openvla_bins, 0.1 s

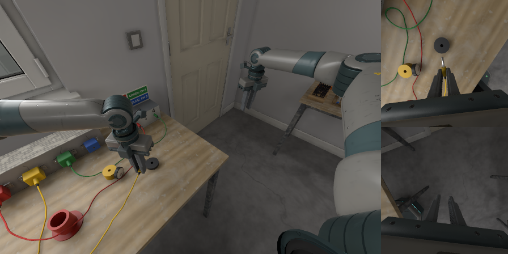R 295 -106 830, 0 73 68, 94 -23 25, 24. L -184 154 572, 0 74 67, 98 12 -13, 12. Base. Camera 592, 0 -73 -68

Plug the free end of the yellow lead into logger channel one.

128 128 128 128 128 128 49 123 119 138 128 117 119 1 128 128 128
